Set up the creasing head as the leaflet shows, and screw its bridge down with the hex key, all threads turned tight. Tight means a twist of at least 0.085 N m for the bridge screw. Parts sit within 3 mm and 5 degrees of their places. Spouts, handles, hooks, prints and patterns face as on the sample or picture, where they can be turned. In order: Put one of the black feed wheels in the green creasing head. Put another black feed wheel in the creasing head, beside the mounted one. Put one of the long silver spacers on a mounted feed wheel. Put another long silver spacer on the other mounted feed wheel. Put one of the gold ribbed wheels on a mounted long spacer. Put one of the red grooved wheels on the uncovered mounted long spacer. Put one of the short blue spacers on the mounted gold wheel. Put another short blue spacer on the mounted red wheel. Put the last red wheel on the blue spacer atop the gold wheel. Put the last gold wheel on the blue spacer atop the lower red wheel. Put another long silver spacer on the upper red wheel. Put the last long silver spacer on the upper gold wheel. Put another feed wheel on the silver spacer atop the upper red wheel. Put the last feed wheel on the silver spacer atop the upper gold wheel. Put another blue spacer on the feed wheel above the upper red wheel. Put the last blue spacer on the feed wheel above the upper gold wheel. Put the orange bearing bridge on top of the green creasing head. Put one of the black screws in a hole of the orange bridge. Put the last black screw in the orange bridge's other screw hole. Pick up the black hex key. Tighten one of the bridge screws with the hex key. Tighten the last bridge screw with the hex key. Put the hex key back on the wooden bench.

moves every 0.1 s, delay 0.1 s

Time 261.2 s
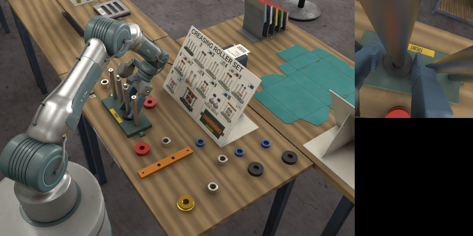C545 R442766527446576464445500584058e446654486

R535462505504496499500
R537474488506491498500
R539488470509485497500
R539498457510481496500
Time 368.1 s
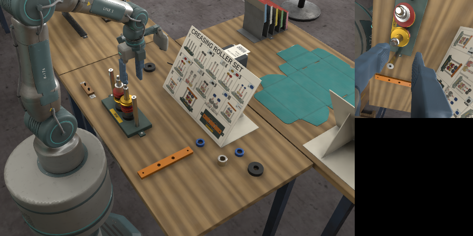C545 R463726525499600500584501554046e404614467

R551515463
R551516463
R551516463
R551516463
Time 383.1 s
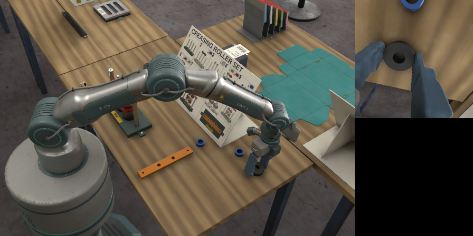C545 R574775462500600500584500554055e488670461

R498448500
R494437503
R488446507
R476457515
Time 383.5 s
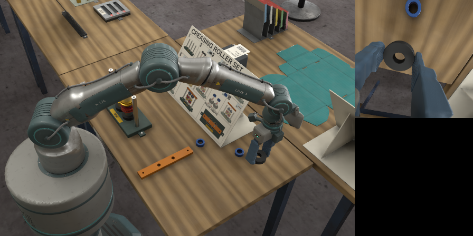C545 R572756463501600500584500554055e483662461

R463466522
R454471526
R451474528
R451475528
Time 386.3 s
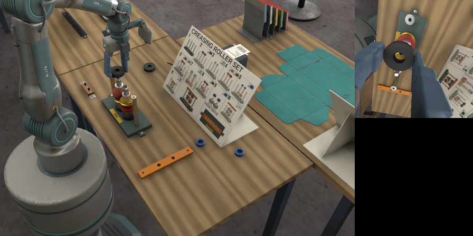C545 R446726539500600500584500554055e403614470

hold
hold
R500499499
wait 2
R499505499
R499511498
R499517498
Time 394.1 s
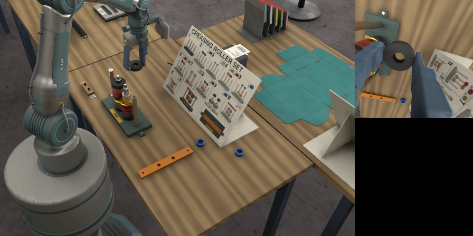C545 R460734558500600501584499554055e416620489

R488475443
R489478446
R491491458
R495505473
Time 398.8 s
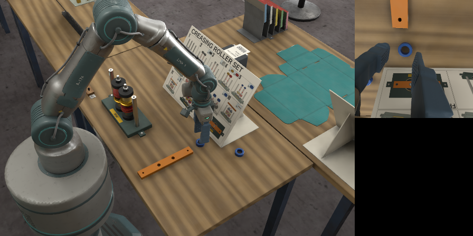C545 R518765494499600500470500595046e454633476

hold
R499499500
hold
hold
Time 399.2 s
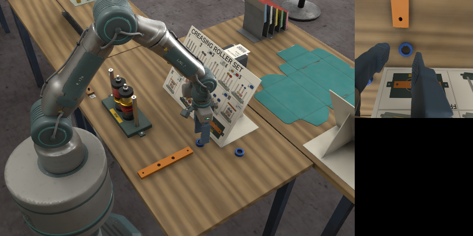C545 R518765494500600500470500595046e454633476

R498499501
R497499502
hold
hold
hold
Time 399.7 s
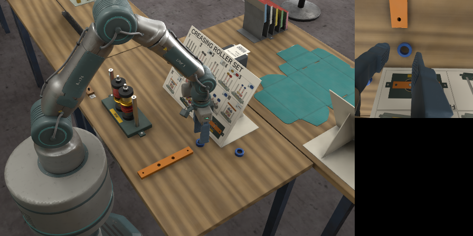C545 R517765495500600500470500595046e454633476

R499508498
R498518497
R498521498
R499517500
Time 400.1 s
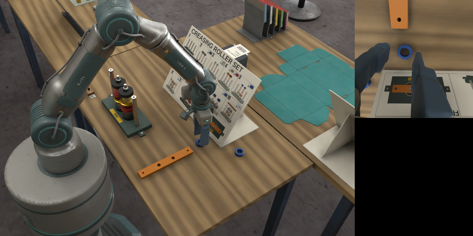C545 R517769494500600500470500595046e456635477

R499511500
R498506500
R498502500
R499500500500500499479
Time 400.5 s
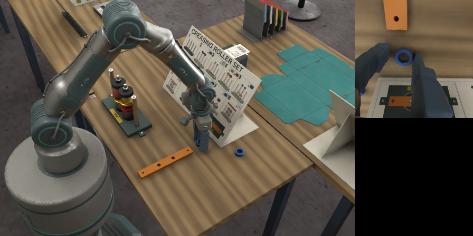C545 R517775494500600500470500595046e460637477

hold
hold
hold
hold
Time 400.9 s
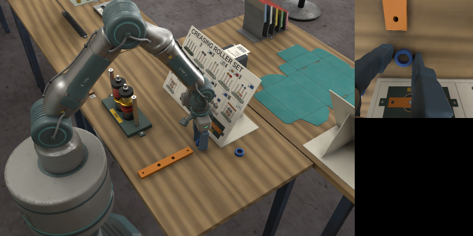C545 R517776494500600500470500595032e460637478

hold
hold
R499499500500500500490
hold
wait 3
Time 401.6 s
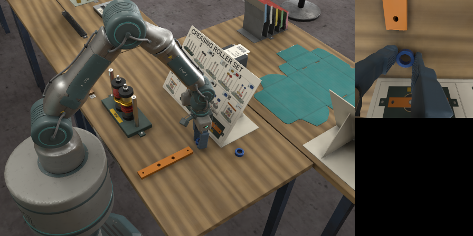C545 R517776494500600500470500595032e460638478

hold
R486479507500506500500
R473461515500513500500
R461455522499518500500
R456462525499521501500
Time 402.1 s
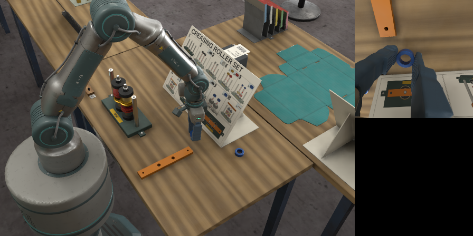C545 R510765498501600500483500598032e452632478

R454464527500523501500
R453464527500523501500
R453464527500523501500
R453464527500523501500
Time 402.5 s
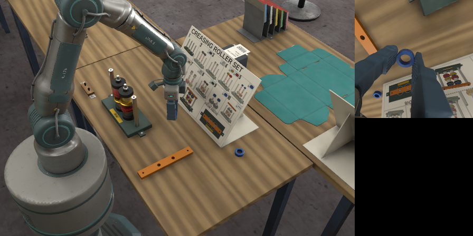C545 R491750510501600499517501599032e432622478

R453464527500523500500
R453464527500523500500
R453464527501524501500
R453464527501524501500
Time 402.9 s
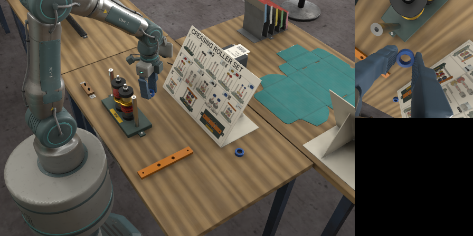C545 R471735522501600499549500587032e413616473

R454464527500523501500
R454465526500523501500
R458473525501521501500
R464486521501518501500
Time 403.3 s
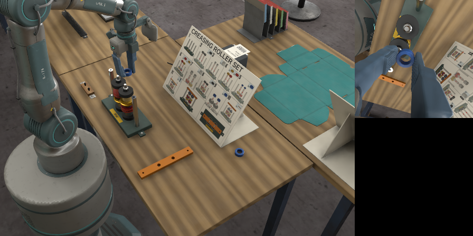C545 R451720533501600500576499565032e402614466

R478509513500511501500
R491527504
R499523500
R500508499
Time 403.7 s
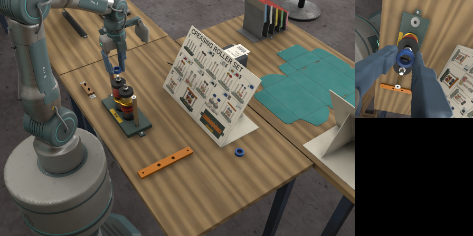C545 R443726538500600499584500554032e401614467

hold
hold
hold
hold
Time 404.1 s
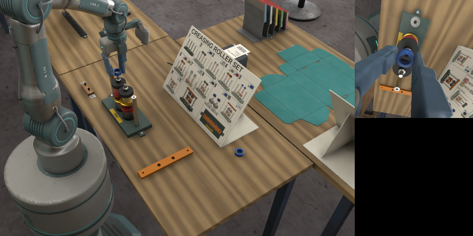C545 R443726538500600500584500554032e402614468

R500499499
R501500498
hold
hold
hold
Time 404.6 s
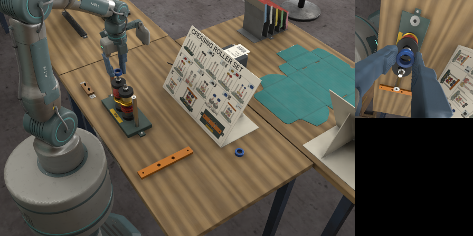C545 R444727538500600500584500554032e402614468

R498504499
R498511499
R499517499
R500520500
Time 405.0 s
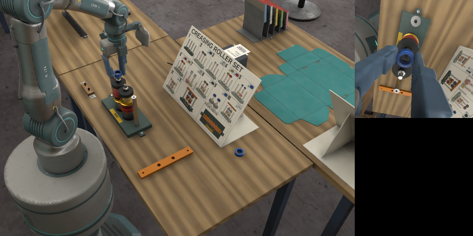C545 R443729538500600500584500554032e403614469

R499515499
R499508499
R499502499
R500501499500500500510
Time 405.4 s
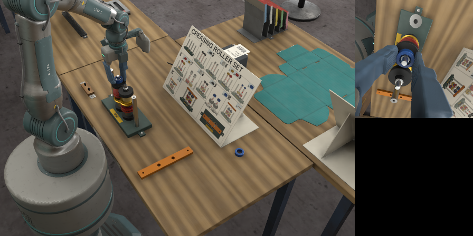C545 R443736538500600500584500554032e405615473

R500500499500500500507
hold
hold
hold
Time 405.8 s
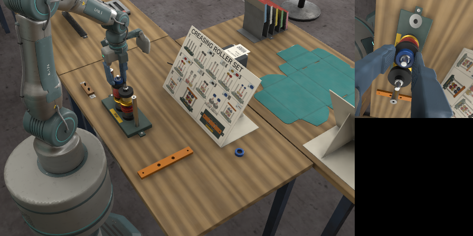C545 R443736538500600500584500554039e405615473

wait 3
R500498500
R501494500
R503475499
R507458496500500500507
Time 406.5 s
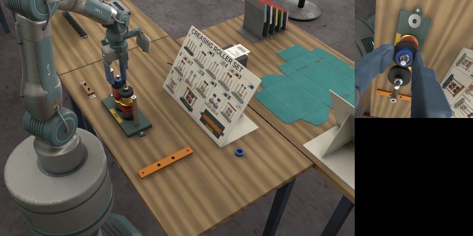C545 R444735538500600499584500554039e405615473

R520463488
R534480482
R546494477
R552501474500501500500
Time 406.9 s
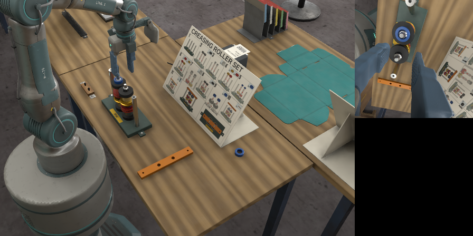C545 R455722533500600500584500554046e402614467

R554504472
R554504471
R554504471
R554504472
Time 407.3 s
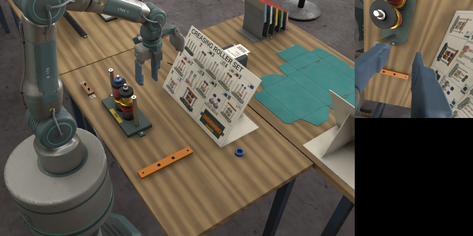C545 R478723521499600500585501553046e410615470

R554504472
R554504472
R554504472
R554504472
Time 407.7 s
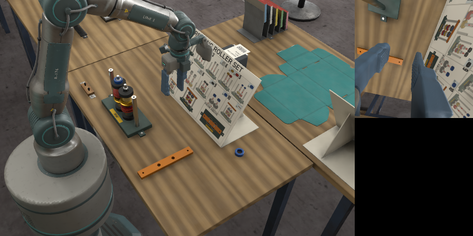C545 R501725510499600500585501553046e423618473

R554504472500500499500
R554504473
R554505473
R554505472
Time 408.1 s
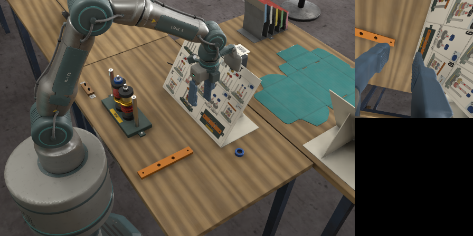C545 R525727498499600501585501553046e440624473

R554504472
R553505473
R548509476
R542516479
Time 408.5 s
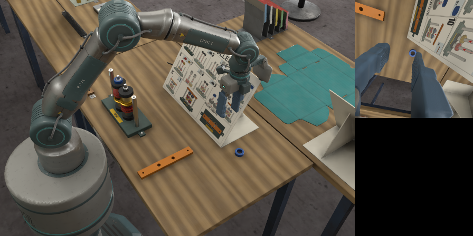C545 R548729486499600500585501553046e458635471

R529529485
R517542491
R506552496
R501556499
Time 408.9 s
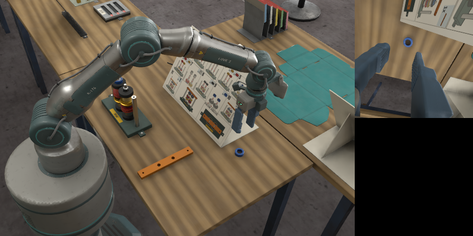C545 R560744481499600500585501553046e471646469

R498552500
R498542500
R498523500
hold
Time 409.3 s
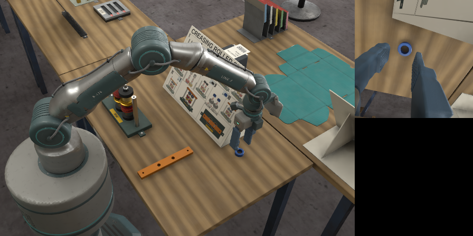C545 R560765481499600500585501553046e477654470

R498498500
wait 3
R498498500
hold
R498498500
hold
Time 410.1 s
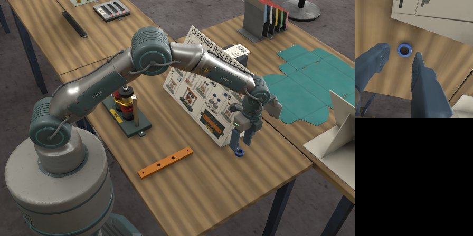C545 R560765481500600500585500553046e477654470

hold
R497509499
R496519498
R497521499
R499516500
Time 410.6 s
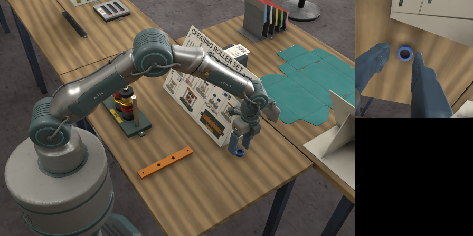C545 R559771480500600500585500553046e479656470

R499510500
R498506500
R499502500
R499500500500500500479
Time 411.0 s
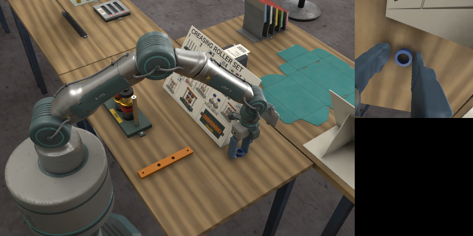C545 R559775480500600500585500553046e480658470

hold
hold
hold
hold
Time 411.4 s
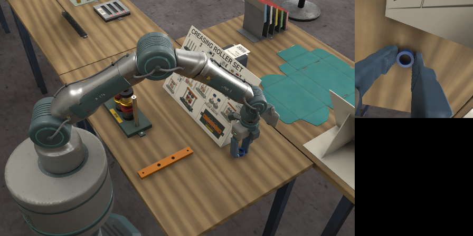C545 R559775480500600500585500553032e481659470

hold
hold
R499499500500500500490
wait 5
R499472500
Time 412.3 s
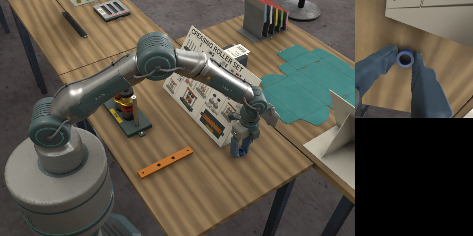C545 R559775480499600500585501553032e481659470

R499445500
R498431500
R498435500
R498437500
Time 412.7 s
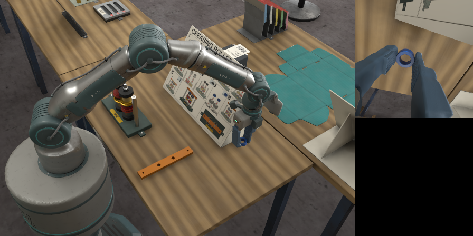C545 R559757480500600500585500553032e475650469

R495441502
R480455508
R465470514
R451483520
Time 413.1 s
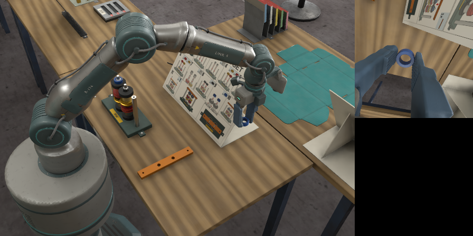C545 R556734482500600500585500553032e466641469

R444491523
R440495524
R440496524
R440496524
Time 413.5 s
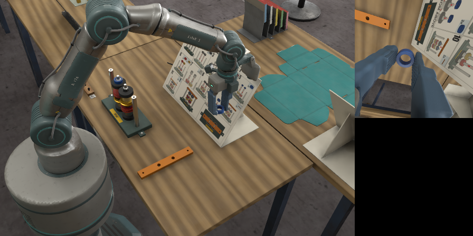C545 R533729491500600500585500553032e448628471

R441496525
R441495525
R440495524
R440496524
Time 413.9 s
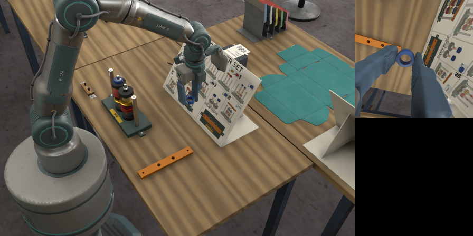C545 R508728502500600500585500553032e429620472

R440496525
R441496525
R441495525
R441495524
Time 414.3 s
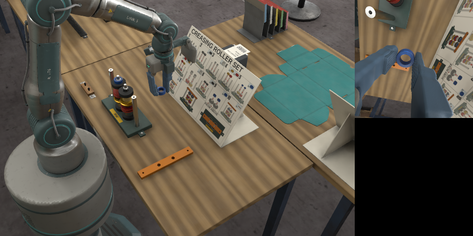C545 R483726512500600500585500553032e412615469

R441496524
R446500522500500501500
R455504519
R474503511
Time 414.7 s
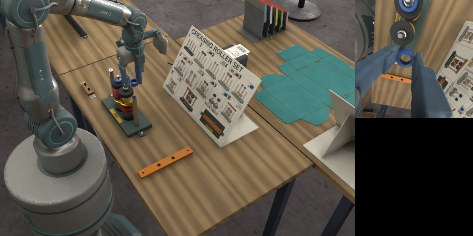C545 R458726522501600499585500553032e401614464

hold
hold
R500499500
R499500500
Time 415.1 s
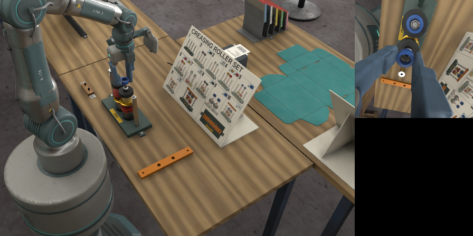C545 R452727525499600500585501553032e400614463

R500505500
R500511499
R500517499
R500519500
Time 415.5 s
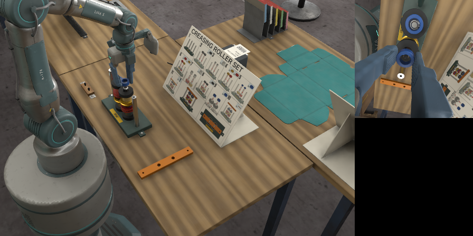C545 R452729525499600500585501553032e401614465

R499514500
R499508499501500499500
R499503499
R500501500500500500510
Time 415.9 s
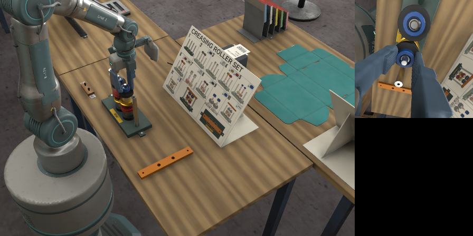C545 R452736525500600500585500553032e403614468

R500500500500500500507
hold
hold
R499499499
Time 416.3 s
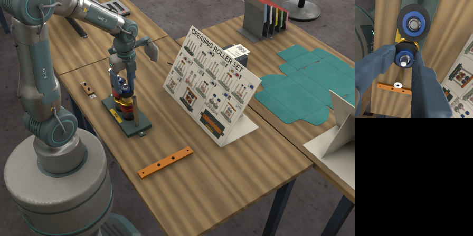C545 R452736525500600500585500553039e404614468

hold
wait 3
R500499498
hold
hold
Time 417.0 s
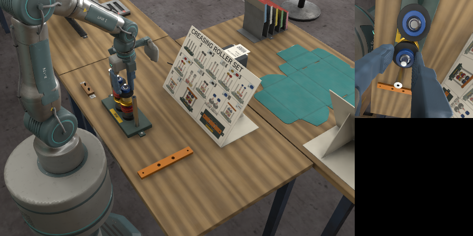C545 R452736525500600500585500553039e404614468

hold
R500498500
R500493501
R500473500
R501454498500499500507
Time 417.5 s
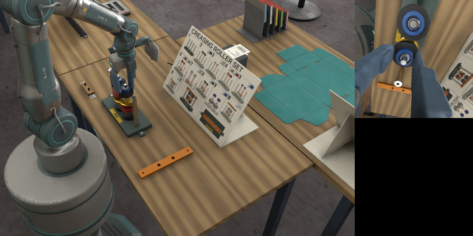C545 R452734525500600500585500553039e403614467

R504459490500493500500
R509479482500486500500
R517505472501478501500
R522525463501472501500
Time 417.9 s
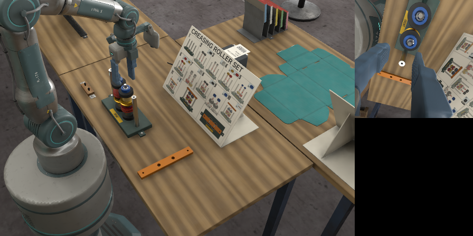C545 R455721520500600501576499565046e397614460

R524534458501468500500
R523535457501467500500
R523535457501468500500
R524535457502468499500
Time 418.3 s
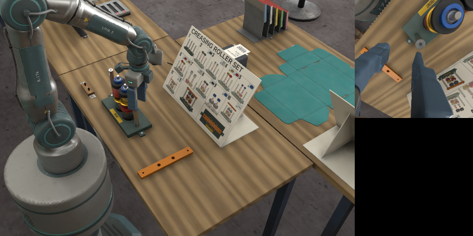C545 R465736503498600502538499593046e401614462

R524535457502468499500
R524535457501468499500
R523536457501468499500
R523535458501467498500
